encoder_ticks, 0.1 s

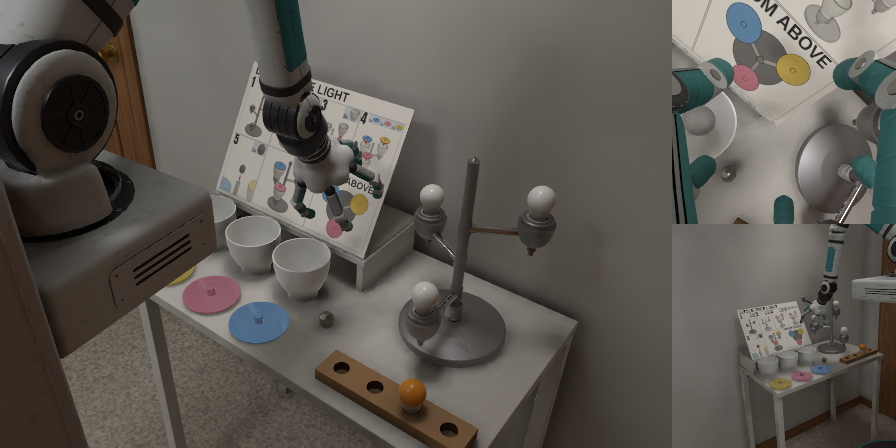R joints -3 45 123 0 -22 107, 600 24 245, 56 2 -83, -21 -96 -17, 116, tips 0 -66 147, 62 -20 147, 39 53 147, -39 54 147, -62 -20 147. Torso joints 870. Base. Camera -235 -526 845, 69 46 -55, 56 -83 0
2019,2555,3450,2051,1798,3270,116,0,-66,147,62,-20,147,39,53,147,-39,54,147,-62,-20,147,870,0,0,2048

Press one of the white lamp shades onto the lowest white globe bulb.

1980,2614,3470,2040,1705,3149,124,0,-69,147,66,-21,147,41,56,147,-41,57,147,-66,-21,147,870,0,0,2048
